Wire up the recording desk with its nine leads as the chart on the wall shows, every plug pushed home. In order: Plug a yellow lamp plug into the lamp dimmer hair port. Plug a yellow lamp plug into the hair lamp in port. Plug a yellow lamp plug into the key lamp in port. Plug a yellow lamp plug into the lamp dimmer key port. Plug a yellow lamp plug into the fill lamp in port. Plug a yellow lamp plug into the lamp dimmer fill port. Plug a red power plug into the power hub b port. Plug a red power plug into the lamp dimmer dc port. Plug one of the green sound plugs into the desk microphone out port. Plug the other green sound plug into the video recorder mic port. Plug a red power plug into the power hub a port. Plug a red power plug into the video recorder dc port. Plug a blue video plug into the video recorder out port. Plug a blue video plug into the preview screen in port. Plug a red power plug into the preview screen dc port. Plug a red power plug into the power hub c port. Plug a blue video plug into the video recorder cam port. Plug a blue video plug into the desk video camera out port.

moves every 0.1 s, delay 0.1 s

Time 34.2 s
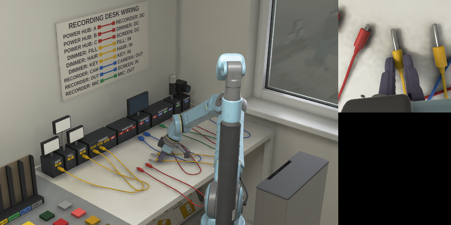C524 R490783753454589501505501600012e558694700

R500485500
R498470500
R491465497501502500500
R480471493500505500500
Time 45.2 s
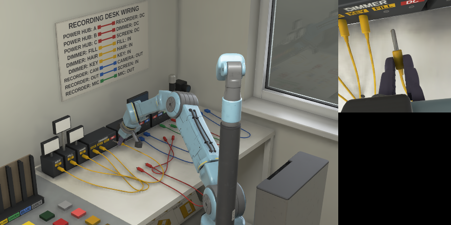C524 R445769765462588528560501580012e512691693

R492515503
R496511502
R498504501
hold
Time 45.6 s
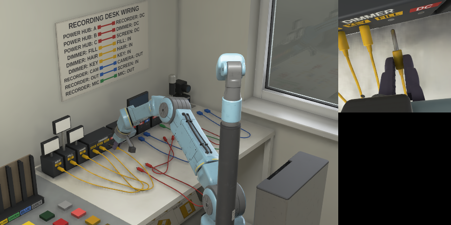C524 R441774766463588529563501577012e507696693

hold
R497501503500501501500
R494500505501501502500
R493500505
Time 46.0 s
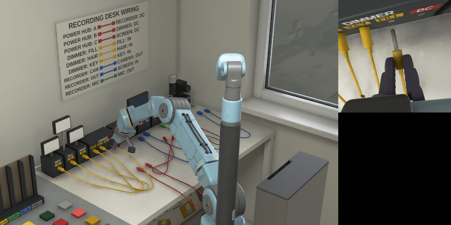C524 R440774766462588530564501577012e506697693

R494500505
R493500506
R491500507
R490500508
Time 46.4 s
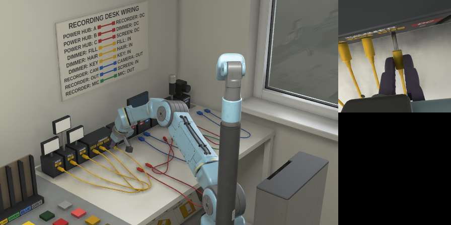C524 R437774768462587530564501577012e504700694

R490500508
R489500509
R488500509
R490501508
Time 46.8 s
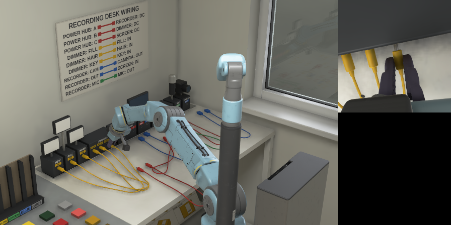C524 R434774771462588529564502577012e501707694

hold
hold
R498500502
R500500500501500501510
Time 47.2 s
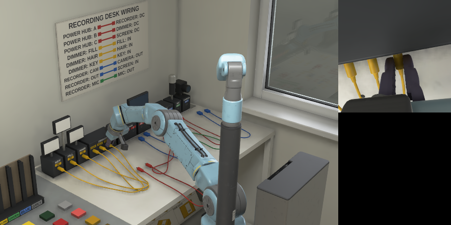C524 R433774772462588530564502577012e500710695

R500500500501500501508
hold
hold
hold
